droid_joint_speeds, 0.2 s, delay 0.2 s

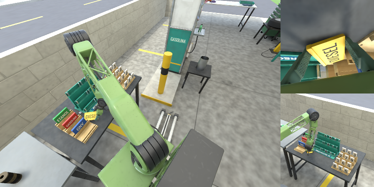R joints 11 66 131 -45 -41 -23, 685 -3 5, 30 41 -86, -80 60 0, 84. Torso joints 815. Base. Camera -8 136 966, 44 -50 -75, -75 -66 0

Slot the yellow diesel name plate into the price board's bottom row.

[0.05, -0.14, 0.09, -0.07, 0.03, 0.01, 0.27, -0.001, 0.000, 0.000, 0.00]
